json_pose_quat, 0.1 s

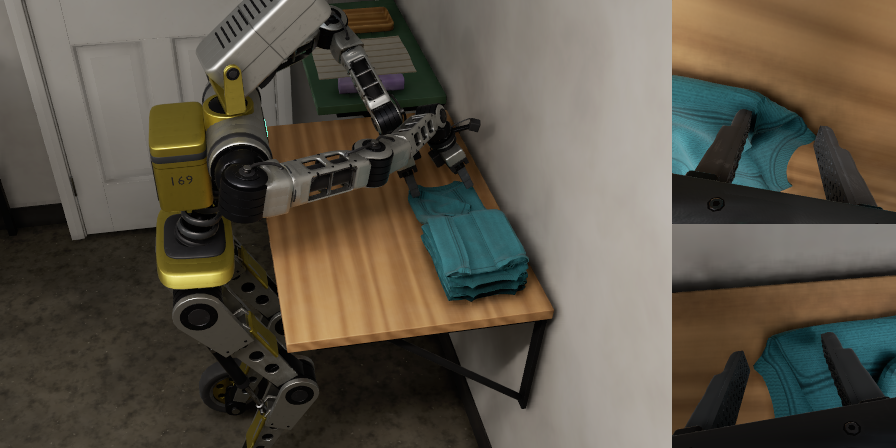R 603 122 39, 47 3 -88, 14 -99 4, 60. L 473 119 29, 33 -4 -94, 0 100 -4, 52. Base. Camera 24 -1400 1186, 13 76 -63, 99 -17 0
{"right": {"position": [0.603, 0.122, 0.039], "rotation": [0.003, 0.968, 0.074, 0.241], "gripper": 0.060}, "left": {"position": [0.473, 0.119, 0.029], "rotation": [0.169, -0.003, 0.985, -0.022], "gripper": 0.052}, "base": [0.000, 0.000, 0.000]}

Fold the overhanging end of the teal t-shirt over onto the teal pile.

{"right": {"position": [0.602, 0.123, 0.030], "rotation": [0.001, 0.961, 0.109, 0.252]}, "left": {"position": [0.473, 0.119, 0.023], "rotation": [0.177, 0.000, 0.984, -0.028]}}
